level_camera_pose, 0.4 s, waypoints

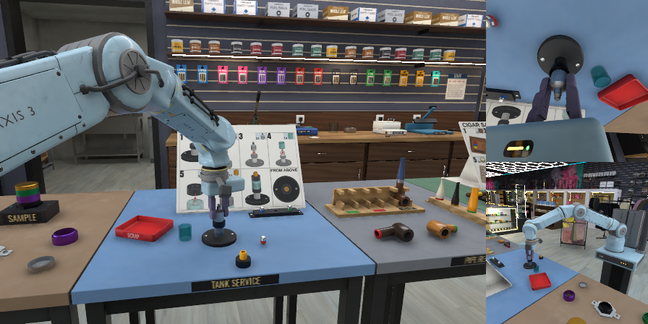R -69 276 688, -1 100 0, -84 -1 -54, 24. Camera 348, 0 20 98, 100 -1 0
R483569422499600500416499446024

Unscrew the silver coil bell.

R484569421499600500490500401018
